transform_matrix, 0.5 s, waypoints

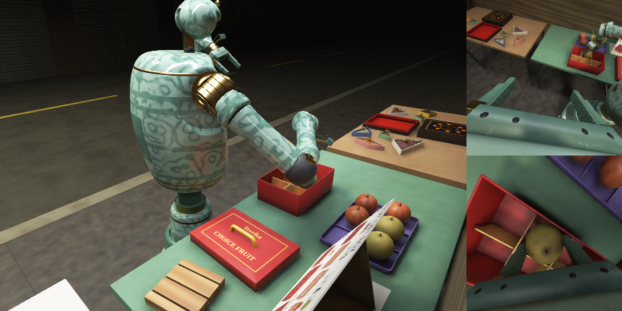R 399 -247 91, 6 -15 -99, -35 -93 12, 73. L 367 363 418, 51 -58 -63, -82 -56 -13, 110. Base. Camera -275 -1036 637, 38 83 -41, 91 -42 -1
right matrix: 0.936 -0.348 0.057 0.399 -0.337 -0.930 -0.147 -0.247 0.104 0.118 -0.987 0.091; gripper: 0.073
left matrix: 0.278 -0.816 0.507 0.367 -0.585 -0.562 -0.584 0.363 0.762 -0.135 -0.634 0.418; gripper: 0.110
base: 0.000 0.000 0.000

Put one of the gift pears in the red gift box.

right matrix: 0.935 -0.347 0.066 0.399 -0.336 -0.931 -0.143 -0.247 0.111 0.112 -0.988 0.063; gripper: 0.068
left matrix: 0.277 -0.816 0.507 0.366 -0.585 -0.562 -0.584 0.363 0.762 -0.135 -0.633 0.418
